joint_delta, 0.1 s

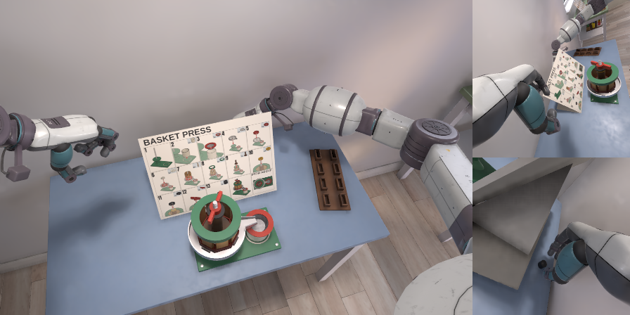R joints 94 39 -79 71 106 -46 -62, 883 -158 53, 20 6 -98, 26 96 12, 34, tips 21 31 153, 30 85 155, 6 85 155. L joints 128 63 -86 92 119 -73 -37, 728 314 419, -1 -2 -100, -39 92 -1, 23, tips 24 -28 133, 25 -88 135, 8 -54 93. Torso joints 442. Base. Camera 248 231 1018, 48 -28 -83, -48 -88 3

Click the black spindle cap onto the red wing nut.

R489491506486504501485501t500500500i500499500m500500500 L500499500499500500500501t500500500i500500500m500500500 B500500500
